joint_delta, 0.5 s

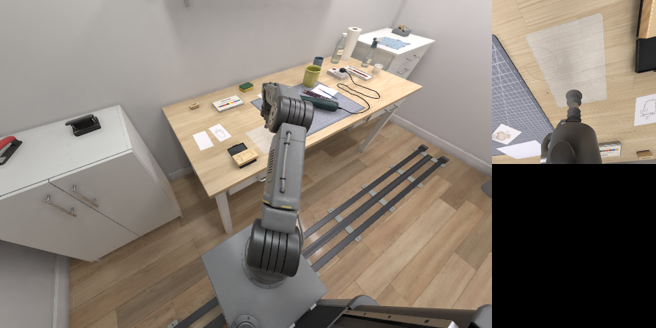R joints 44 53 16 63 -14 66 -29, 560 -356 842, 0 0 -100, 0 100 0, 40. Torso joints 391. Base. Camera 4 113 1440, 53 -32 -79, -52 -85 0

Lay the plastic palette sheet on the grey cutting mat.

R498516496507498477502500 B500500500
